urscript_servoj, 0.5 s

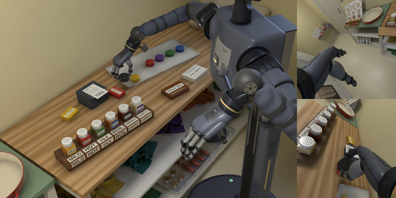R joints -32 69 19 112 66 -48 3, 428 -442 148, 0 -1 -100, 98 21 0, 43, tips 15 16 124, 24 74 125, 5 74 126, -10 42 56, -22 42 51. L joints -21 80 65 121 89 -98 22, 373 440 463, 0 0 -100, -100 0 0, 96, tips 15 12 123, 21 -106 124, 4 -106 125, -13 -107 122, -28 -104 102. Torso joints 807. Base. Camera 692 1162 1238, -18 -77 -61, -96 28 -6
servoj([-0.5509, 1.2017, 0.3357, 1.9613, 1.1531, -0.8308, 0.0470]) # right
rq_move(140) # right
set_thumb([0.015, 0.016, 0.124]) # right
set_index([0.024, 0.074, 0.125]) # right
set_middle([0.005, 0.074, 0.126]) # right
set_ring([-0.010, 0.042, 0.056]) # right
set_little([-0.022, 0.042, 0.051]) # right
servoj([-0.3670, 1.3927, 1.1362, 2.1180, 1.5515, -1.7175, 0.3882]) # left
rq_move(0) # left
set_thumb([0.015, 0.012, 0.123]) # left
set_index([0.021, -0.106, 0.124]) # left
set_middle([0.004, -0.106, 0.125]) # left
set_ring([-0.013, -0.107, 0.122]) # left
set_little([-0.028, -0.104, 0.102]) # left
set_torso([0.807])
set_base([0.000, 0.000, 0.0000])

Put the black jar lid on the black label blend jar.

servoj([-0.0153, 1.2207, -0.1388, 1.7948, 1.6351, -1.0132, -0.7890]) # right
rq_move(179) # right
set_thumb([0.017, 0.045, 0.117]) # right
set_index([0.022, 0.058, 0.122]) # right
set_middle([0.005, 0.060, 0.121]) # right
set_little([-0.021, 0.041, 0.051]) # right
servoj([-0.3669, 1.3950, 1.1362, 2.1162, 1.5527, -1.7175, 0.3885]) # left
set_base([0.000, 0.000, -0.0002])
